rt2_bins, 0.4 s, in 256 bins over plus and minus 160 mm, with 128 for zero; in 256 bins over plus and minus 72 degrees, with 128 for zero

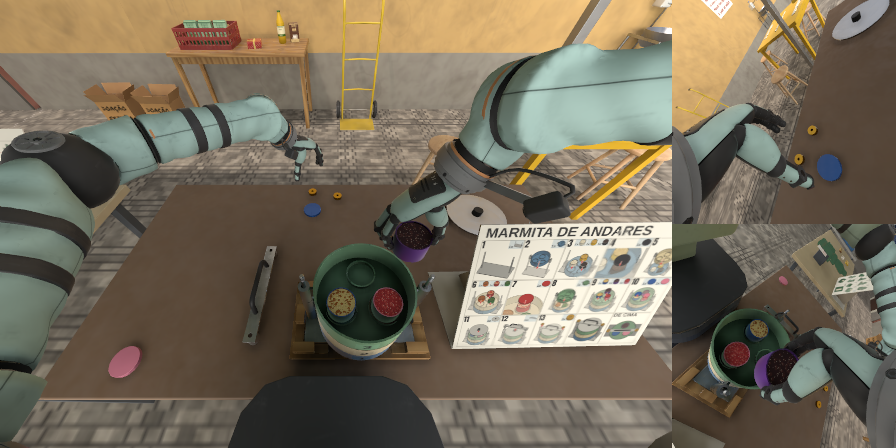R 341 -116 297, -2 -22 -98, 7 97 -22, 49, tips 13 9 104, 17 71 105, 3 71 105. L 652 74 193, 0 -1 -100, -77 64 0, 75, tips 12 5 105, 18 -83 105, 3 -83 106. Base. Head 0 43. Camera 144 -1 577, 63 0 -77, 0 -100 0

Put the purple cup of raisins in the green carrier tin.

0 145 171 81 126 128 148 146 128 128 128 128 128 128 128 128 128 144 133 74 127 128 156 17 128 128 128 128 128 128 128 128 128 128 128 128 128 128
